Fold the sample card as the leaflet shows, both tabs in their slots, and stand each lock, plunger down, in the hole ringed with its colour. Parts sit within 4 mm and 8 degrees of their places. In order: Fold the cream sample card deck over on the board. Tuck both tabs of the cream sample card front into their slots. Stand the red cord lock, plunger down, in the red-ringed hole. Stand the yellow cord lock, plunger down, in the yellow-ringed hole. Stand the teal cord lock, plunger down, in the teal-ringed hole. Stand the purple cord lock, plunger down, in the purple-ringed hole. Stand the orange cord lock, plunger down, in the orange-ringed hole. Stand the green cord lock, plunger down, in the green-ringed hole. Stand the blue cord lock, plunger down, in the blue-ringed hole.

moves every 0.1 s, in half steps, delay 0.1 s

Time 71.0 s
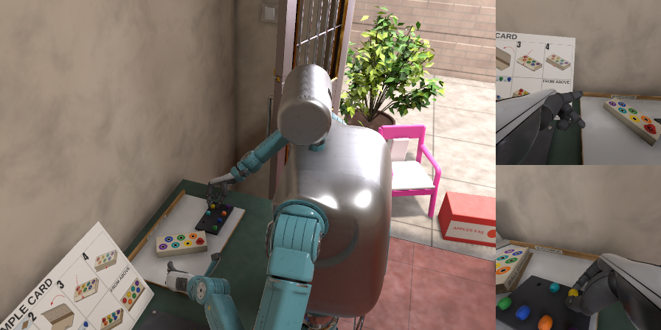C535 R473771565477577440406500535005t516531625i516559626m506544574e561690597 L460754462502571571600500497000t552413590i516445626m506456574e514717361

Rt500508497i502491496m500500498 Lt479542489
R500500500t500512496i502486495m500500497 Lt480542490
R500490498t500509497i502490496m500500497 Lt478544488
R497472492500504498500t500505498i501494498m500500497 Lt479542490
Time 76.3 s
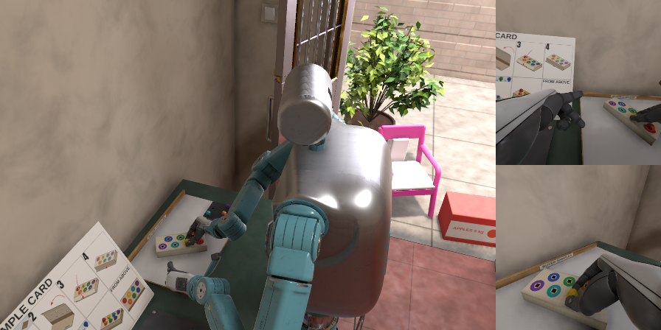C535 R456767513437577488482500598006t517531625i516559626m506544566e523720556 L460754462502571571600500497000t552413590i516444626m506456574e514717361

R500498500t499487499i499516499m500498504 Lt478544489
R500492500t499491500i499517499m500499504e514510498 Lt479542490
R501474504t499497500i499511499m500499504e516508502 Lt480542490
R504464514500492500500i500501500m500501504e525506520 Lt478544488
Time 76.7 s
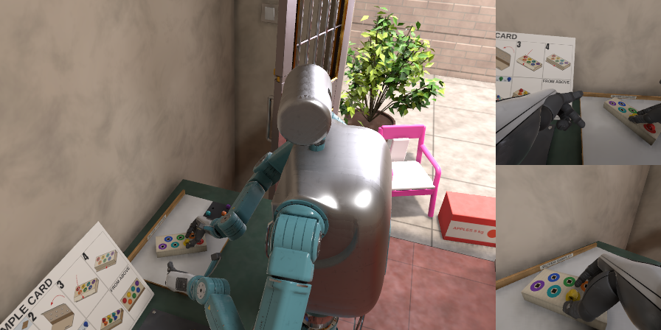C535 R456766513437577488482500598022t516520624i515573625m506543569e525721555 L460754462502571571600500497000t552413590i516444626m506456574e514717361

R511468543500476500500i500496501m500501504e543488568 Lt479542490
R519480572500458500500e560458616 Lt479542490
R527490597500442502500e580422648 Lt478544489
R531498607500432502500e596394647 Lt479542490
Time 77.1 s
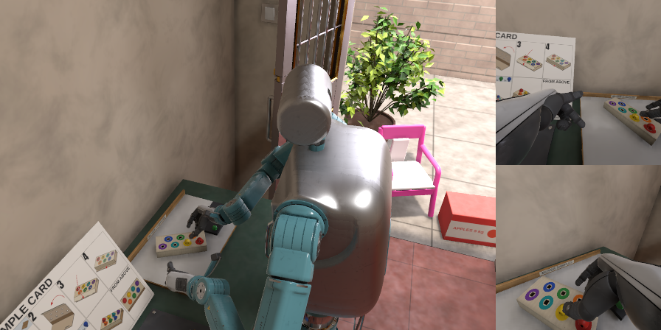C535 R458760521440577478466500594022t515521625i515573626m506544574e534718568 L460754462502571571600500497000t552413590i516444626m506456574e514717361

R534502612500430500500t500501500e600378624 Lt480542489
R532502612498430498500 Lt478544489
R531508609498430498500 Lt478544489
R527514599498436500500 Lt478544489
